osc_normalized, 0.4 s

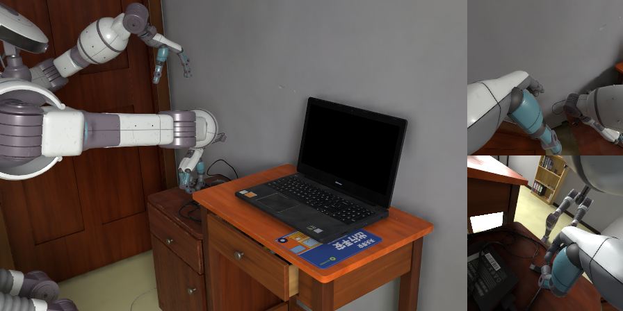R 754 59 51, -2 -15 -99, -97 -24 6, 2, tips 24 42 133, 27 74 135, 9 54 93. L 793 207 469, 0 0 -100, -100 0 0, 119, tips 22 14 152, 30 -130 154, 6 -130 154. Camera -221 -1413 825, 59 74 -34, 77 -63 -5

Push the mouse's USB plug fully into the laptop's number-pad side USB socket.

[-0.020, 0.019, -0.050, 0.000, 0.000, 0.000, 0.97, 0.000, 0.000, 0.000, 0.000, 0.000, 0.000, 0.000, 0.000, 0.000, 0.000, -0.002, 0.000, 0.000, 0.000, 0.000, -1.00, 0.000, 0.000, 0.000, 0.000, 0.000, 0.000, 0.000, 0.000, 0.000]
